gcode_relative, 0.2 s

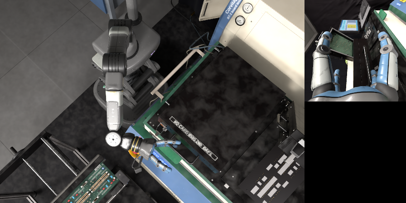R 565 -262 536, 91 41 -3, -30 63 -72, 126, tips 0 -73 123, 72 0 123, 0 74 122, -72 0 123. Camera 583 -391 1658, -19 20 -96, 73 69 0

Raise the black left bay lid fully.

G91 G1 X-1.9 Y0.7 Z36.7 A1.0 B-2.0 C-0.4 S125.5
M100 (middle) 0.0 -1.0 -0.4
